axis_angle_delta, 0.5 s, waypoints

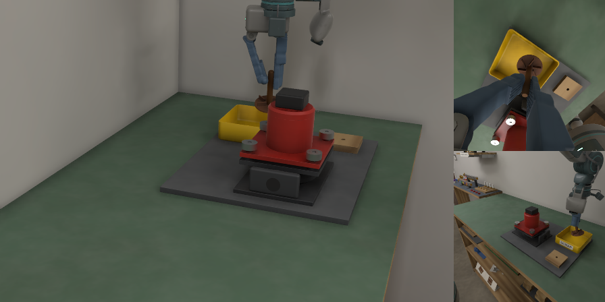R 719 -62 128, -1 -1 -100, -84 -54 1, 10. Camera 40 1086 488, 53 -77 -36, -82 -58 4

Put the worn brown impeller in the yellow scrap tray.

position: 0.8 1.3 -0.1; rotation: 0.50 -0.87 0.03 0.4; gripper: 0.0
